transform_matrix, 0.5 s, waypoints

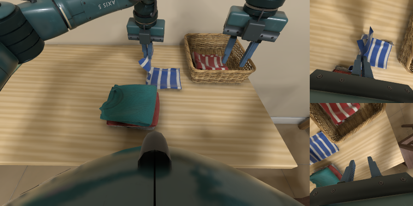R 449 -220 181, -1 0 -100, -34 -94 0, 36. L 574 26 116, 14 0 -99, -10 -99 -2, 5. Base. Head 0 52. Camera 105 0 425, 62 0 -79, 0 -100 0
right matrix: 0.940 -0.342 -0.008 0.449 -0.342 -0.940 0.002 -0.220 -0.008 0.001 -1.000 0.181; gripper: 0.036
left matrix: 0.985 -0.104 0.140 0.574 -0.105 -0.994 0.003 0.026 0.139 -0.017 -0.990 0.116; gripper: 0.005
base: 0.000 0.000 0.000
head: -0.001 0.906

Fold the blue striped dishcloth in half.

right matrix: 0.939 -0.343 -0.008 0.449 -0.343 -0.940 0.002 -0.221 -0.008 0.001 -1.000 0.181
left matrix: 0.985 -0.105 0.140 0.573 -0.106 -0.994 0.003 0.026 0.139 -0.018 -0.990 0.115; gripper: 0.000
head: 0.001 0.906
